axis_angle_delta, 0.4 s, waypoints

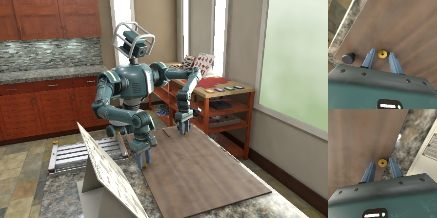R 595 -408 946, 0 0 -100, 8 -100 0, 40. L 500 -29 945, 0 0 -100, 9 -100 0, 40. Base. Camera 1338 -986 1524, -68 65 -33, 70 71 -3

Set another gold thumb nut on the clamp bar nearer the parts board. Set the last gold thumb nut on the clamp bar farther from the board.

right position: 0.0 0.0 -0.6; rotation: 0.04 -0.90 0.43 0.1
left position: 0.0 0.0 -0.5; rotation: -0.70 -0.68 -0.22 0.1
base: 0.0 0.0 0.0
